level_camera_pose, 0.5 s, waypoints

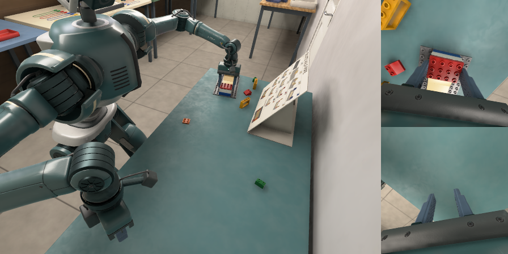R -136 480 207, 0 100 0, 61 0 -79, 39. L 224 576 1005, 2 100 0, -97 1 26, 63. Base. Camera 632, 4 66 75, 100 -5 0
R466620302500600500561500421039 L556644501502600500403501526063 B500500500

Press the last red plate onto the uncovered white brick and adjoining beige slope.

R466620302500600501561500421039 L556643501500600500404500526078
